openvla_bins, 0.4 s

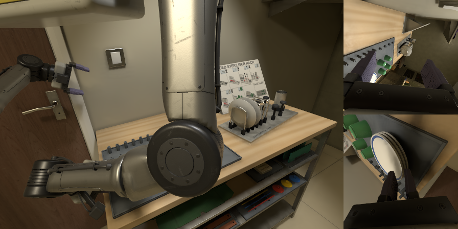R -181 204 499, 51 36 78, -42 90 -14, 18. L -378 -142 704, 78 15 61, 39 -88 -29, 94. Base. Camera 474, -6 -89 -45

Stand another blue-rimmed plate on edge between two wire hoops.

138 136 144 126 127 130 49 128 128 128 128 128 128 255 128 128 128
